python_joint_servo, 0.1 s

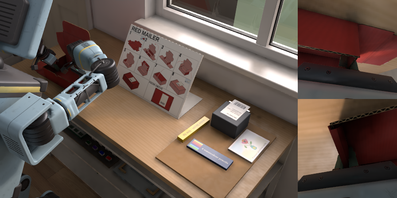R joints 127 8 -101 78 92 -80 77, 557 0 15, 6 -2 -100, 11 99 -1, 9. L joints 119 49 -93 110 62 -70 59, 582 218 18, 44 -5 -90, 12 99 0, 3. Torso joints 303. Base. Camera -374 -970 1009, 65 41 -64, 54 -84 0
right.servo_j([2.216, 0.138, -1.764, 1.368, 1.600, -1.401, 1.342])
right.gripper.move(0.009)
left.servo_j([2.071, 0.853, -1.625, 1.915, 1.089, -1.229, 1.034])
left.gripper.move(0.003)
torso.move(0.303)
base.move(0.000, 0.000, 0.000)

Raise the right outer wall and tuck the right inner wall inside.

right.servo_j([2.201, 0.114, -1.778, 1.331, 1.599, -1.405, 1.328])
right.gripper.move(0.008)
left.servo_j([2.046, 0.842, -1.642, 1.892, 1.082, -1.214, 1.030])
left.gripper.move(0.020)
torso.move(0.302)
